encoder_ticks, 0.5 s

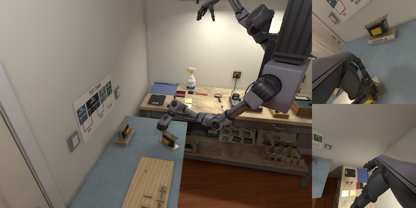R joints 137 -21 7 4 -106 21, 555 -37 1726, 0 0 -100, 100 0 0, 96, tips 15 -12 123, 26 105 124, 5 106 125, -16 106 122, -40 102 103. L joints 29 2 67 -34 -85 73, 582 385 993, 0 0 -100, -27 -96 0, 0, tips 15 -35 108, 21 -54 110, 5 -45 63, -12 -43 56, -28 -40 51. Torso joints 773. Base. Camera -132 1225 1857, 59 -63 -50, -74 -67 -2
3606,1815,2124,2089,842,2290,96,15,-12,123,26,105,124,5,106,125,-16,106,122,-40,102,103,2379,2067,2809,1661,1081,2879,0,15,-35,108,21,-54,110,5,-45,63,-12,-43,56,-28,-40,51,773,0,0,2048

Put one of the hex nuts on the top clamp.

3602,1815,2132,2087,839,2290,96,15,-12,123,26,105,124,5,106,125,-16,106,122,-40,102,103,2267,2207,3021,2146,1271,2141,0,18,-47,103,21,-43,104,5,-45,63,-12,-43,56,-28,-40,51,773,0,0,2048
